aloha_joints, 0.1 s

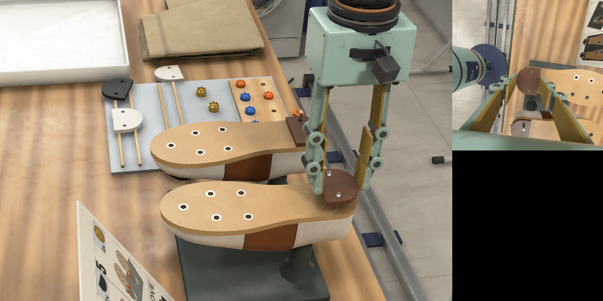R joints -3 4 133 7 43 -92, 476 53 1070, 0 9 -100, 100 0 0, 56. Torso joints 45. Base. Camera 818 810 1737, -17 -77 -62, -98 18 5
[-0.051, 0.071, 2.313, 0.130, 0.757, -1.610, 0.32, 0.045, 0.000, 0.000, 0.000]

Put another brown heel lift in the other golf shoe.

[-0.051, 0.076, 2.320, 0.131, 0.743, -1.612, 0.26, 0.045, 0.000, 0.000, 0.000]
